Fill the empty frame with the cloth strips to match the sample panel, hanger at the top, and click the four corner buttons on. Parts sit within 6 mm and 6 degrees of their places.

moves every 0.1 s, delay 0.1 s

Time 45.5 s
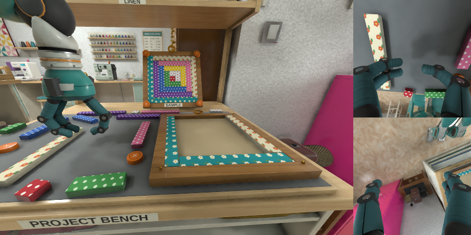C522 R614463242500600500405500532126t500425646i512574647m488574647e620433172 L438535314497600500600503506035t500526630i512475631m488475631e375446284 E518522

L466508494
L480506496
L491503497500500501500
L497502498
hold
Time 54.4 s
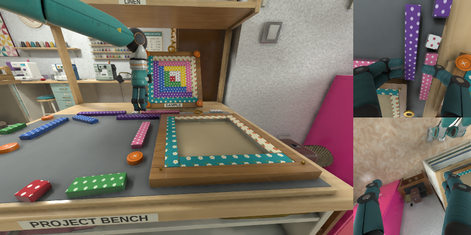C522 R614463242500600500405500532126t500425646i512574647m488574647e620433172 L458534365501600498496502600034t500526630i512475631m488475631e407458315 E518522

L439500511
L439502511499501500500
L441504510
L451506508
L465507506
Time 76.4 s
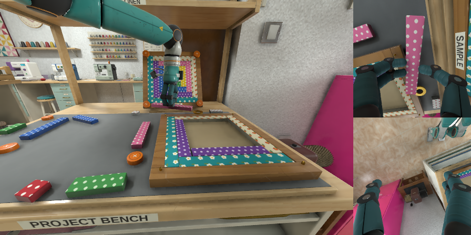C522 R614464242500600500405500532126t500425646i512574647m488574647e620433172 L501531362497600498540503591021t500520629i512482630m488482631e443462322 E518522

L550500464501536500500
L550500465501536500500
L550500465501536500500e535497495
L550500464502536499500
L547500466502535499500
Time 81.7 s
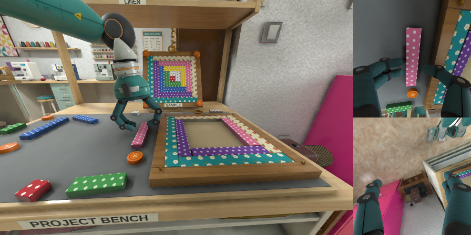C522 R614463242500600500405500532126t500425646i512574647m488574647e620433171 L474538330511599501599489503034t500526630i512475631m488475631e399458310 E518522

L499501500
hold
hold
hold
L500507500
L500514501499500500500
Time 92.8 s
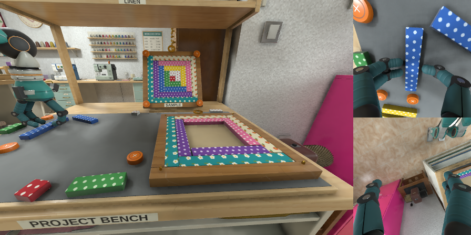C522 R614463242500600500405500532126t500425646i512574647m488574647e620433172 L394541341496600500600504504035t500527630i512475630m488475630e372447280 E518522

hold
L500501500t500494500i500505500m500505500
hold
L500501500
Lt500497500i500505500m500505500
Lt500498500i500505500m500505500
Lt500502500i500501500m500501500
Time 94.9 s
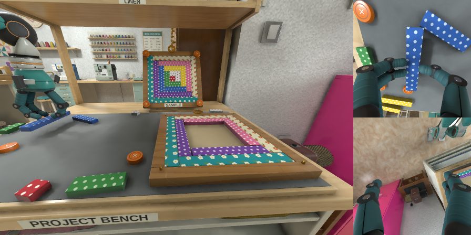C522 R614463242500600500405500532126t500425646i512574647m488574647e620433172 L403532340496600501600504504021t500521630i512482631m488482630e373445280 E518522

L561497493501500499500e512505522
L562500493
L562499493501500499500
L561501492
L561500493501500499500
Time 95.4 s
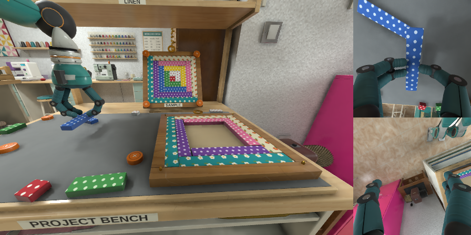C522 R614463242500600500405500532126t500425646i512574647m488574647e620433172 L440531335497600503600503504021t500521630i512483631m488483631e382450294 E518522

L562500493501500498500
L561500493e537511534
L562500492501501499500e541509533
L561500493502501499500e544509530
L561500493e550510528
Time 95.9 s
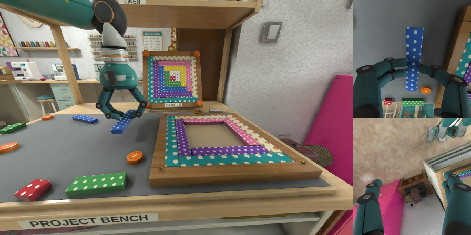C522 R614463242500600500405500532126t500425646i512574647m488574647e620433172 L470531331499600504600501503021t500521630i512483631m488483631e403456312 E518522

L561500492501500499500e552509524
L562501492e554508520
L559500493502500499500
L548503494
L536505496501500499500
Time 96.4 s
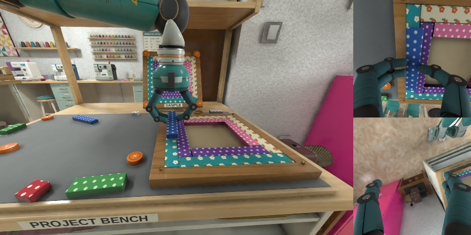C522 R614464242500600500405500532126t500425646i512574647m488574647e620433172 L503531326499600507600500503021t500521630i512483631m488483631e432461322 E518522

L520505498
L509504499
L503502500
hold
hold
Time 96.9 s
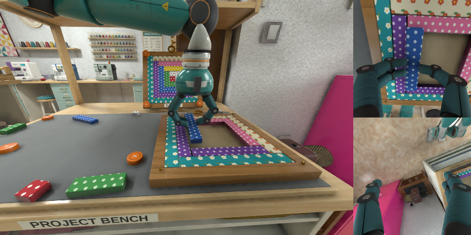C522 R614464242500600500405500532126t500425646i512574647m488574647e620433171 L511533325500600507600500504021t500521630i512483631m488483631e437463322 E518522

hold
hold
L500502499
L500504498
L500505499
L500505499
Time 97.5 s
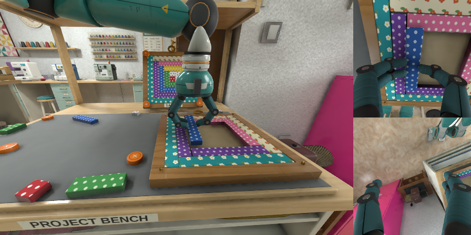C522 R614464242500600500405500532126t500425646i512574647m488574647e620433171 L511535325500600507600500504021t500521630i512483631m488483631e437463322 E518522

L500504496
L500502494
L500502497496500500500
L500504499493500500500
L500506500494500500500
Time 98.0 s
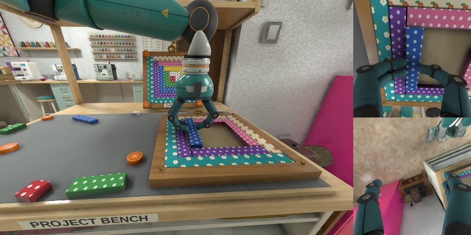C522 R614464242500600500405500532126t500425646i512574647m488574647e620433171 L511537324500600502600500504021t500521630i512482631m488483631e437465322 E518522

L499506500
L498504500
L498503500
L498502500
hold
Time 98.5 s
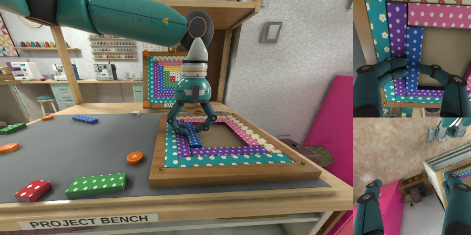C522 R614464242500600500405500532126t500425646i512574647m488574647e620433171 L510539324500600500600500504021t500521630i512483631m488483630e437466322 E518522

hold
hold
L500501500t500497499i500503499m500502499
Lt500500499i500501500m500501500
L500501500t500502500i500498500m500498500
L500500500t500503500i500497500m500497500
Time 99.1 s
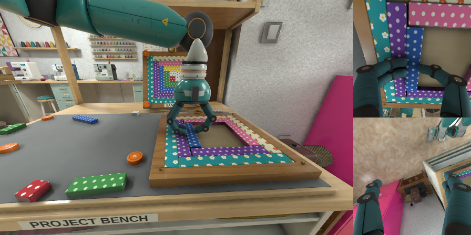C522 R614464242500600500405500532126t500425646i512574647m488574647e620433171 L510539324500600500600500504021t500521629i512483631m488483630e437467322 E518522

L500495500t500505500i500495500m500495500
L499490501t500505500i500493500m500493500
L495488502500498500500
L488490504500496500500t500501500
L473495509500491500500
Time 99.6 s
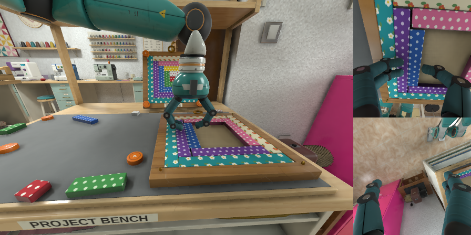C522 R614464242500600500405500532126t500425646i512574647m488574647e620433171 L506534325500600500600500508034t500527630i512475631m488475631e434464322 E518522

L457498514500485500500e460492493
L448500516500483501500e455491490
L444501518500482501500e454492486
L443500518499481501500e456493483
L443499519499481501500e457491480
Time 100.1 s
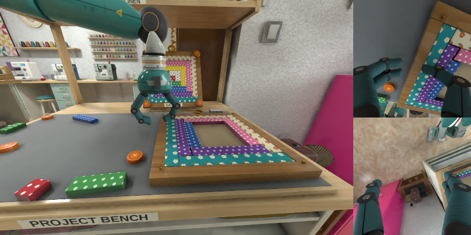C522 R614463242500600501405500532126t500425646i512574647m488574647e620433171 L480534334499600500592501538034t500526630i512475631m488475631e410460316 E518522

L442501518499481501500
L442500519500481501500
L443500519500481501500
L443500518499481501500
L442500518499481501500
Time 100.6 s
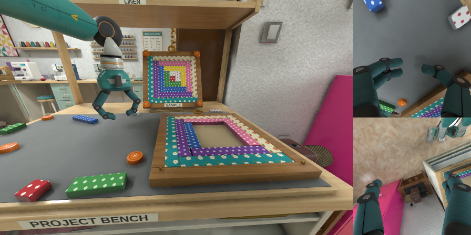C522 R614463242500600501405500532126t500425646i512574647m488574647e620433171 L448534345499600498573503569034t500526630i512475631m488475631e391456304 E518522

L442500518500481501500
L442502519500481501500
L444503518499481501500
L454506515499484501500e493498493
L467507511500489501500e497499497
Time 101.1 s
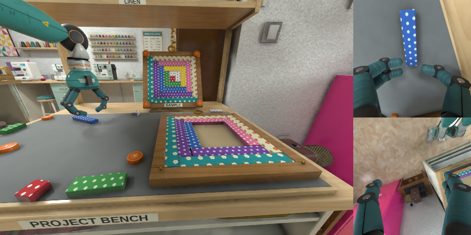C522 R614464242500600501405500532126t500425646i512574647m488574647e620433171 L419536355499600496545504589034t500526630i512475631m488475631e383455296 E518522

L480506506500494501500e498500498
L491504502500497500500e498501499
L497501501
hold
hold
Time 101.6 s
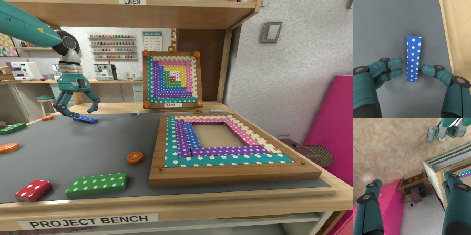C522 R614464242500600500405500532126t500425646i512574647m488574647e620433171 L413537357499600496539504592034t500526630i512475631m488475631e382455296 E518522

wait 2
L500507500
L500512501501500500500
L500511501
L500506500
hold
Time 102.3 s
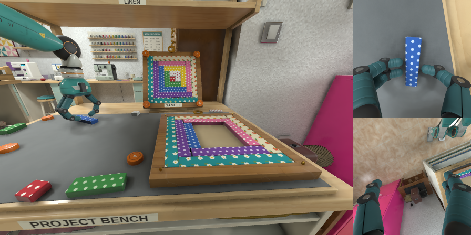C522 R614464242500600500405500532126t500425646i512574647m488574647e620433171 L413541357499600496539504592034t500526630i512475631m488475631e383456297 E518522

hold
hold
Lt500493500i500505500m500505500
L500501500
Li500505500m500505500
Li500505500m500505500
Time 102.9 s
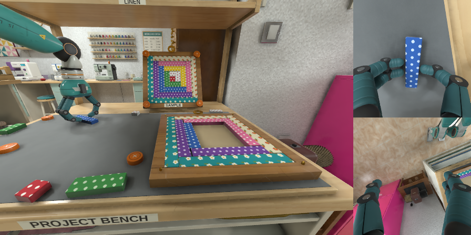C522 R614464242500600500405500532126t500425646i512574647m488574647e620433171 L413542357499600497539504592025t500521630i512479631m488478631e383456297 E518522

Lt500503500i500501500m500501500
Lt500501499i500501499m500501499
Lt500498497i500502498m500502498
Li500504498m500503498
Li500503499
Lt500498500m500503500
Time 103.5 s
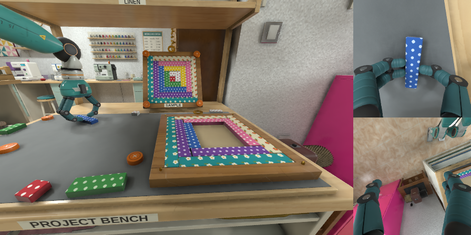C522 R614464242500600500405500532126t500425646i512574647m488574647e620433171 L413542357499600497539504592023t500521628i512481630m488481629e383456297 E518522

hold
hold
L500495500
L501489500t500497499
L505484498500499500500t500497499i500503500m500502499
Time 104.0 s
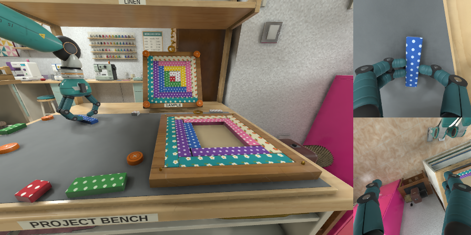C522 R614464242500600500405500532126t500425646i512574647m488574647e620433171 L413540357499600497539504592022t500521629i512482630m488482630e382456296 E518522

L513480495500498501500m500503499
L530481489500497501500t500496498i500504499
L545485484501495500500t500495498m500504499
L555491480501494501500i500505498e510497511
L560497477501494501500t500494498e516500517
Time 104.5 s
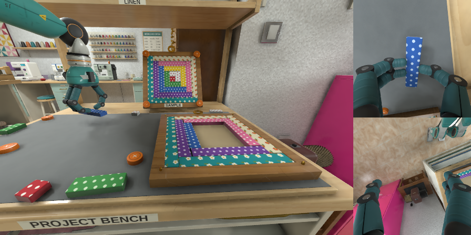C522 R614464242500600500405500532126t500425646i512574647m488574647e620433171 L432531350498600498532503595021t500520629i512482630m488482630e384453298 E518522

L560500477500494501500m500505498e520504520
L560501477500493501500e523508522
L561499477501493500500e529507524
L561500477501493500500e534506525
L561500477501493501500e541506526
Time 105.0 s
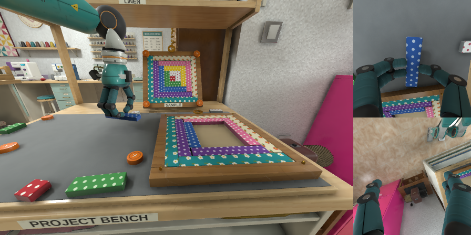C522 R614463242500600500405500532126t500425646i512574647m488574647e620433172 L465531336496600499520502598021t500520630i512482630m488482630e399456310 E518522

L561500477500493501500e546507525
L560500477500494500500e549507522
L560500477501494500500
L560500477501493501500
L560500477500493501500
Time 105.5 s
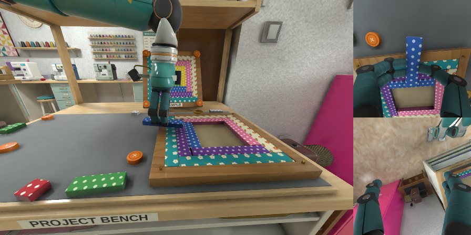C522 R614463242500600500405500532126t500425646i512574647m488574647e620433172 L498531323494600500508501600021t500520630i512482630m488482630e428460321 E518522

L560500477500493500500
L558501478501494500500e559503501
L548503482501495500500
L535505486501496500500
L520505492
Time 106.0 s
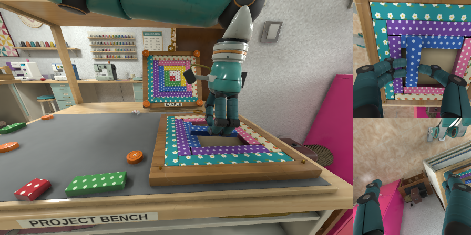C522 R614463242500600500405500532126t500425646i512574647m488574647e620433172 L525532312492600500497500600021t500520630i512482630m488482630e456462321 E518522

L509504497500499500500
hold
hold
hold
Lt500494496m500504499
hold
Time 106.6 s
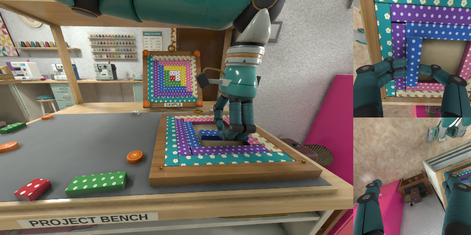C522 R614463242500600500405500532126t500425646i512574647m488574647e620433172 L528533311492600500496500600021t500521630i512482630m488482630e459463321 E518522

hold
L500502500
L500504499500499501500
L501506499
L502506500
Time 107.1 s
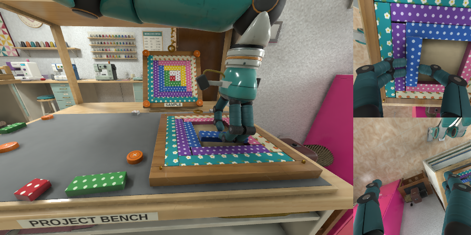C522 R614463242500600500405500532126t500425646i512574647m488574647e620433172 L528534311492600500495500600021t500520629i512482631m488482631e460464321 E518522

L504504500
L505501500500500499500
L504502500500500495500
L501504500500500492500
L500505499500500494500
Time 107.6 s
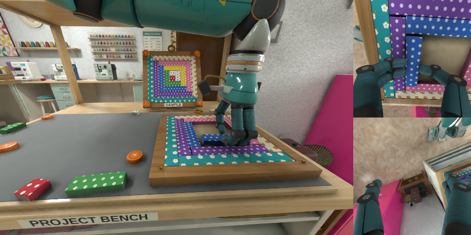C522 R614463242500600500405500532126t500425646i512574647m488574647e620433172 L529536311498600500495500600021t500520629i512482631m488482631e458465321 E518522

L499505499
L499505498
L499504498
hold
hold
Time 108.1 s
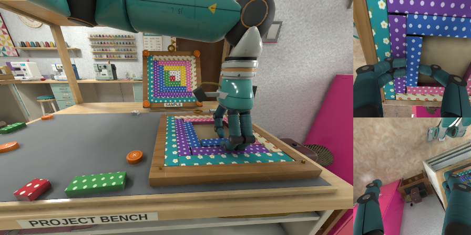C522 R614463242500600500405500532126t500425646i512574647m488574647e620433172 L529538310500600500495500600021t500520629i512482631m488482631e456467321 E518522

hold
Lt500496498i500504498m500503499
L500501500t500499499i500501499m500501499
Lt500501500i500499500m500499500
L499500500t500502500i500497500m500497500
L499495500t500504500i500496500m500496500
L499490500t500505500i500495500m500494500
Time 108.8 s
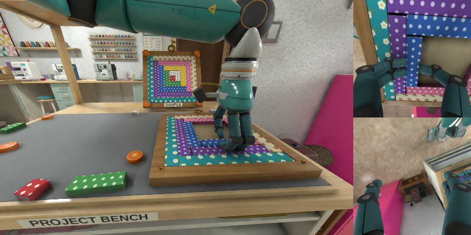C522 R614463242500600500405500532126t500425646i512574647m488574647e620433172 L529538310499600500495500600025t500522629i512480631m488480631e456466321 E518522

L495488500i500494500m500494500
L487490498i500496500
L470494496500501500500
L454498495
L444500494499501500500
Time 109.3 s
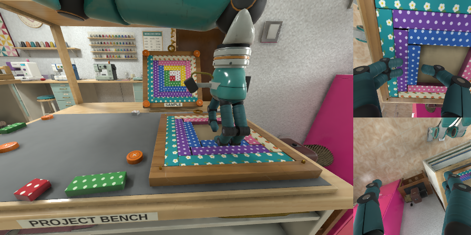C522 R614463242500600500405500532126t500425646i512574647m488574647e620433172 L519533309500600500496500600034t500526629i512475631m488475631e444463323 E518522

L440500494499502500500e441492495
L439500494499502500500e440490489
L438500494499502500500e438490483
L438501496498502501500e438490478
L439501501e441489473
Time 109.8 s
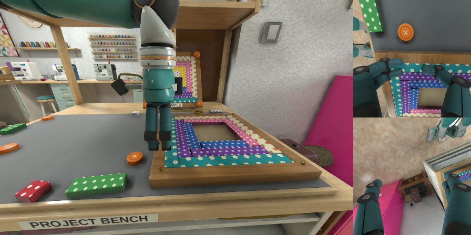C522 R614464242500600501405500532126t500425646i512574647m488574647e620433171 L486534306501600499500501600034t500526629i512475631m488474631e410459316 E518522

L440500510499501501500e443487467
L441500516499502500500e449485462
L441499516500502500500
L438500512500502501500
L437500505499502501500
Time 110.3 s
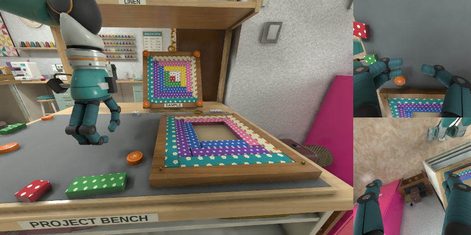C522 R614464242500600501405500532126t500425646i512574647m488574647e620433171 L453534313500600498502502600034t500526629i512475631m488474631e382451294 E518522

L438500499
L439500493500502500500
L440500487
L441499481499502501500e485480446
L443500476499502501500e491482448
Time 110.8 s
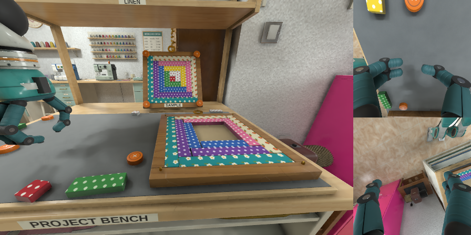C522 R614463242500600500405500532126t500425646i512574647m488574647e620433171 L419534310500600497505503600034t500526629i512475631m488474631e368439265 E518522

L445502471499502500500e495482447
L449503468499502500500
L457505478
L467507489
L480507497
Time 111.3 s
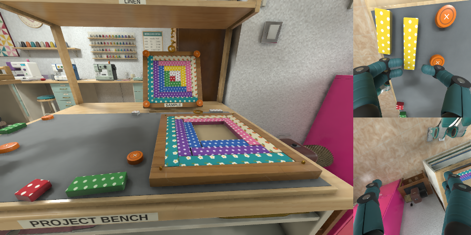C522 R614463242500600501405500532126t500425646i512574647m488574647e620433172 L391536297501600496508504600034t500526629i512475631m488474631e368432245 E518522

L490504500500501501500
L496501500
L499500500
hold
hold
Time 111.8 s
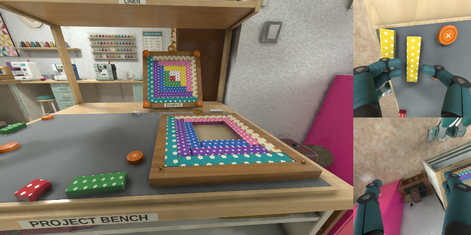C522 R614463242500600500405500532126t500425646i512574647m488574647e620433172 L387537297500600496509504600034t500526629i512475631m488474631e368431245 E518522

hold
L500507500500499500500
L500512500
L500511500
L500506500
L500502500500500499500
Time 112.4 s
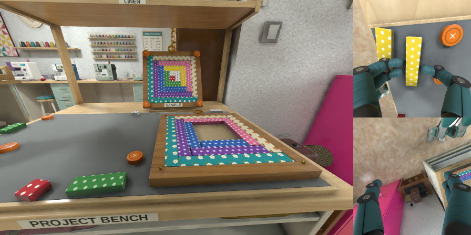C522 R614463242500600500405500532126t500425646i512574647m488574647e620433172 L387541297500600496508504600034t500526629i512475631m488474631e367432248 E518522

hold
L500500500
hold
Lt500494500i500504500m500505500
L500501500t500493500i500505500
Li500505500m500505500
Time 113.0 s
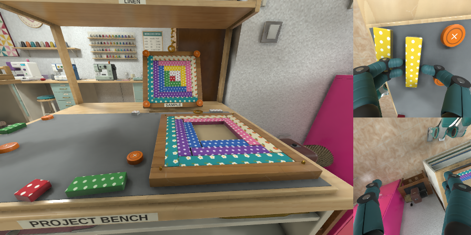C522 R614463242500600500405500532126t500425646i512574647m488574647e620433172 L387542297501600496508504600028t500522629i512477631m488477631e367432248 E518522

L500501500i500505500m500505500
Lt500504500i500502500m500505500
Lt500502499i500501499m500501499
Lt500499498i500502498m500502498
Lt500495498i500503498
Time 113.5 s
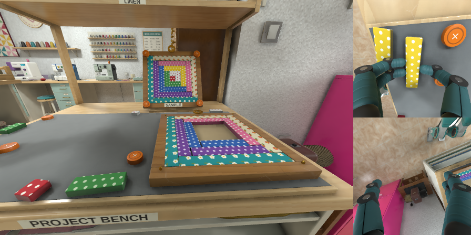C522 R614463242500600500405500532126t500425646i512574647m488574647e620433172 L387542297501600496508504600024t500522628i512481630m488481630e367432248 E518522

Lt500496499m500503499
Lt500498500i500503500
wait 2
L500495500
L501489500e499500491
L505484501500501500500t500497499i500503499m500503499e499500490
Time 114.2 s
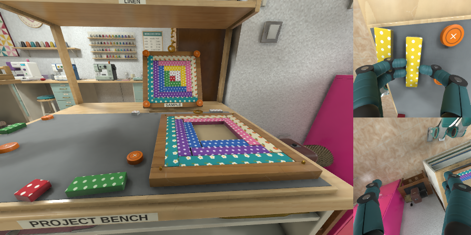C522 R614463242500600500405500532126t500425646i512574647m488574647e620433171 L387539297501600496508504600022t500521629i512482630m488482630e367432246 E518522

L512481503500503501500t500496499e501499494
L527482510500508501500t500495498i500503499e500502506
L541484518500512500500i500504499m500504499e498507521
L549491525500514500500t500494497e498513538
L552498528501516501500i500505498m500505498
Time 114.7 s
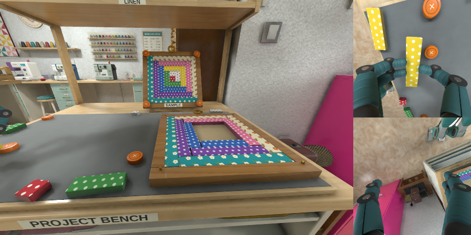C522 R614463242500600501405500532126t500425646i512574647m488574647e620433172 L404531304499600496525504597021t500521629i512482631m488482630e367435254 E518522

L555500526501516501500
L557500521501516500500
L559500516501516500500
L559500510501516500500
L560500504501516500500
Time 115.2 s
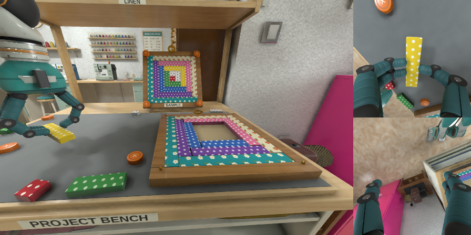C522 R614463242500600500405500532126t500425646i512574647m488574647e620433172 L436531314497600499553503585021t500521629i512482631m488482631e375446284 E518522

L561500501501516500500e534518551
L561500500501516500500e540516549
L559500502502516500500e547514545
L560501507501517500500
L559500512501516500500
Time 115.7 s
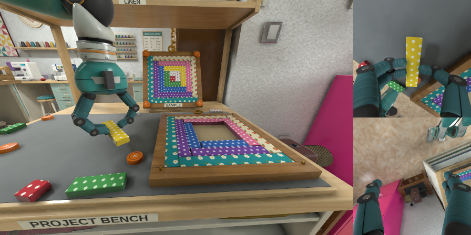C522 R614463242500600500405500532126t500425646i512574647m488574647e620433172 L469531315496600502577502564021t500521629i512482631m488482631e399456310 E518522

L559500513501516499500
L558500513502516499500
L558500513502516500500
L559500514501516500500e557505514
L559500514501516499500e556503509
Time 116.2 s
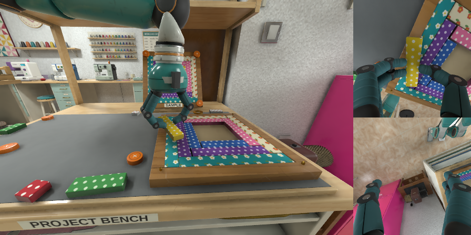C522 R614463242500600500405500532126t500425646i512574647m488574647e620433172 L502531322497600505593501538021t500521629i512482631m488482631e430461322 E518522

L558500514502516499500
L559500514502517499500
L557501513502516499500
L546503511502513499500
L533505508501509499500
